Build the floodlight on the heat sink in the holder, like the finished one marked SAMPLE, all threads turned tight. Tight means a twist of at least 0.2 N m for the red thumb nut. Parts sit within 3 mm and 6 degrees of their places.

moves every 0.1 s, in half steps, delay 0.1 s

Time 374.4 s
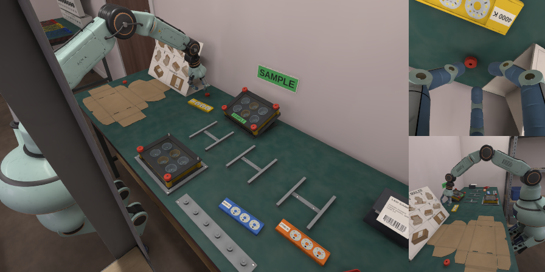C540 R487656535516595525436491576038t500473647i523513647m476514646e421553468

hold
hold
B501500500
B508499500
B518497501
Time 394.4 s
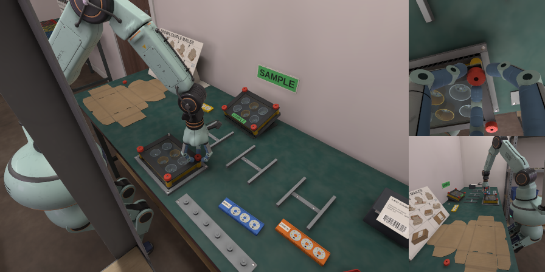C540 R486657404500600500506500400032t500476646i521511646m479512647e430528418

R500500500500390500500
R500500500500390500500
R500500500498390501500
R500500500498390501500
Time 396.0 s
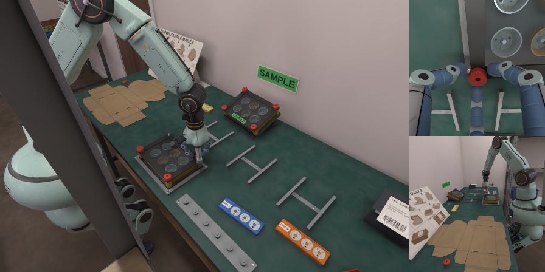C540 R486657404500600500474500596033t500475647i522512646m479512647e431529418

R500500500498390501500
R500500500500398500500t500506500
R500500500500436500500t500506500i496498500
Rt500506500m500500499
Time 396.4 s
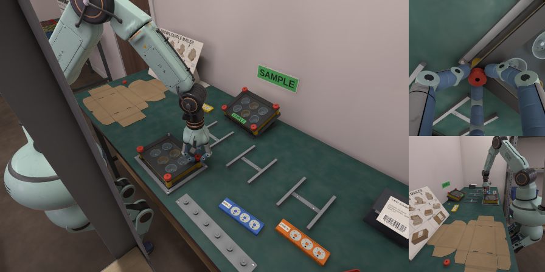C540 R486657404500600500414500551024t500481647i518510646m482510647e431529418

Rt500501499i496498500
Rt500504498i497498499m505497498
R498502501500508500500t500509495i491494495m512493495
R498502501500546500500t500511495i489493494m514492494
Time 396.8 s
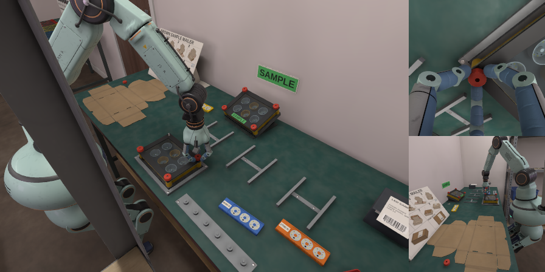C540 R486657404500600500412500548022t500482647i516510647m482510646e431529418

R500500500502588499500t500511495
R500500500502606499500t500511495i489495494
R500500500500608500500t500513494i487494493m513491493
R500500500500610500500t500514494i485493492m515490492
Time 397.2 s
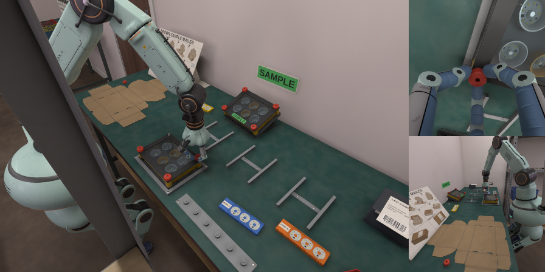C540 R486657404500600500459500591020t500483647i516509646m484510646e431529418

R500500500500610500500t500514493i484492491
R500500500500612500500
R500500500502610499500m515489491
R502500499502610499500
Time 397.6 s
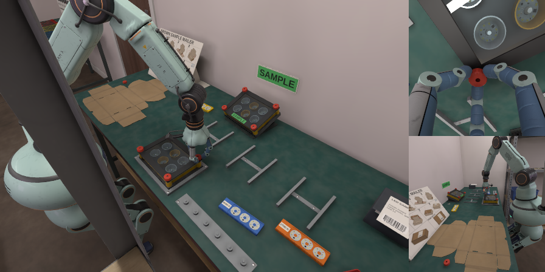C540 R485657404500600500540500592019t500484646i516509646m484510646e431529418

R503500501500610500500
R503500501500610500500
R502500499502612499500
R502500499501610497500
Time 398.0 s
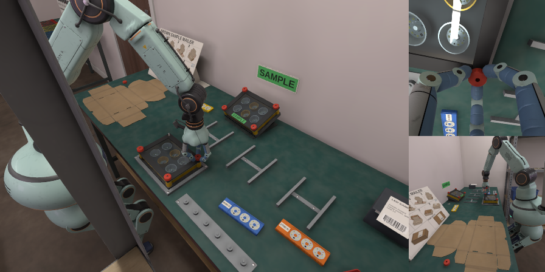C540 R485657405500600500595500532019t500484647i516509646m484510646e431529418

R504500499499610498500
R504500499500608500500
R503500497502610499500i483494491m514489492
R501500497502612499500
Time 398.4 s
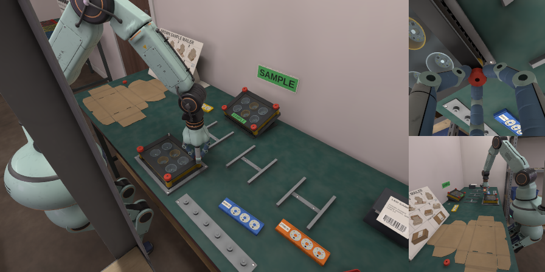C540 R485657405500600500587500451019t500483647i516508646m484509646e431529418

R501500497500610500500
R501500497500610500500
R501500497499610498500
R500500496499610498500
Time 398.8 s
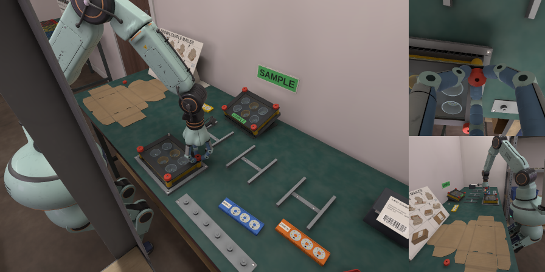C540 R486657405500600500522500402019t500483647i516509645m484508646e431529418

R500500496502610499500
R499500498502610499500i485493492m515491492
R499500498500610500500
R499500498500612500500
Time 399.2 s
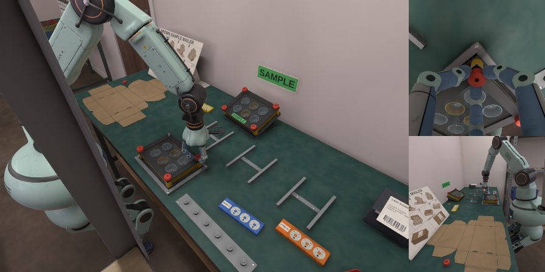C540 R486657405500600500442500418019t500483647i515509645m483508646e431529418

R499500498500610500500t500511495i489494494m512493494
R499500498500610500500t500504498i496498498m504497498
R499500498500594500500t500499500i501501500m499500500
R499500498500516500500t500497500i503502500m497501500
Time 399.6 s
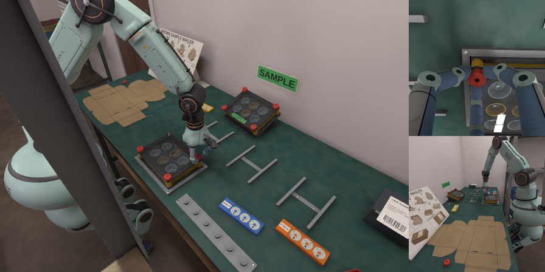C540 R486657405500600500401500486021t500482647i516509646m483509646e431529418

R500500500498436501500t500495500i504503500m496502500
R500500500498398501500t500493500i505503501m496503500
R500500500500388500500t500495500i503502501m497503500
R500500500500388500500t500498500m500502500
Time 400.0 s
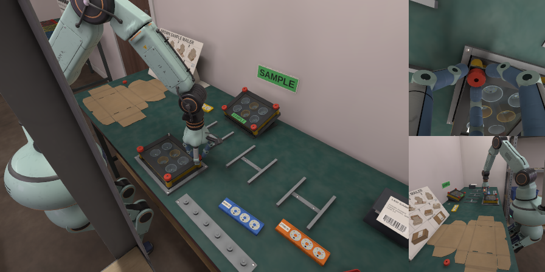C540 R486657404500600500417500444031t500476647i520512646m478511647e431529418

R500500500500390500500
R500500500498390501500
R500500500498390501500
R500500500500390500500
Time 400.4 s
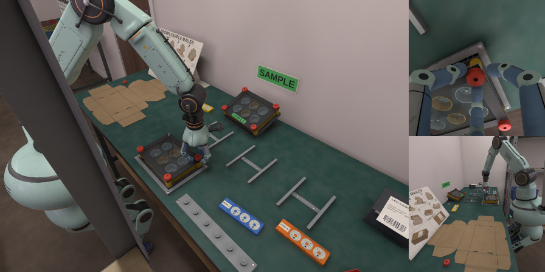C540 R486657404500600500486500401033t500475647i521512646m479513646e431529418

R500500500500390500500
R500500500500390500500
R500500500500390500500
R500500500498390501500
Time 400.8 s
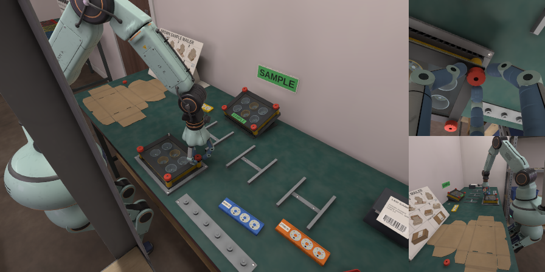C540 R486657404500600500564500423033t500475647i521512646m479513646e431529418

R500500500498390501500
R500500500500390500500
R500500500500390500500
R500500500498390501500
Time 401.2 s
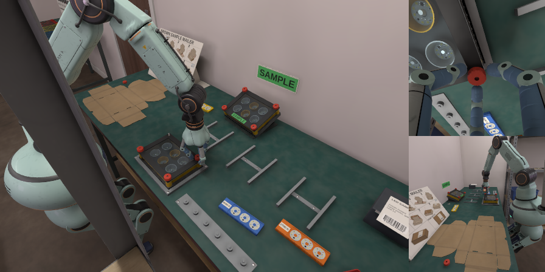C540 R486657404500600500600500497033t500475647i521512646m479513646e431529418

R500500500498390501500
R500500500498390501500
R500500500498390501500
R500500500498390501500
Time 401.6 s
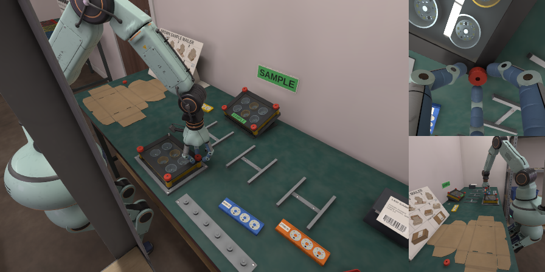C540 R486657404500600500569500572033t500475647i521512646m479513646e431529418

R500500500500390500500
R500500500500390500500
R500500500498390501500
R500500500498390501500
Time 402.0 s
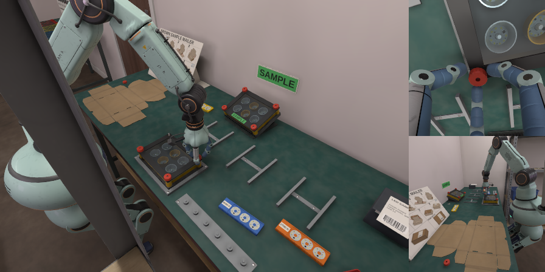C540 R486657404500600500493500600033t500475647i521512646m479513646e431529418

R500500500498390501500t500506500i496497500m504497500
R500500500500388500500
R500500500500398500500t500506500
R500500500500436500500t500506500i496498500m504498500
